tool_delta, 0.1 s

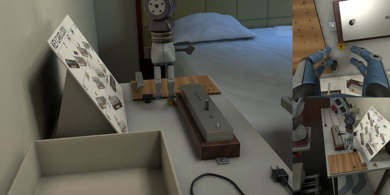R 35 362 992, 0 100 0, -2 0 -100, 49, tips 19 -33 147, 18 33 146, -18 32 147, -18 -32 146. Camera 1205, -2 36 93, 100 5 0

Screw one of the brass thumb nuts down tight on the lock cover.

R500501503501500497495t500504500i500497500m500497500r500504500
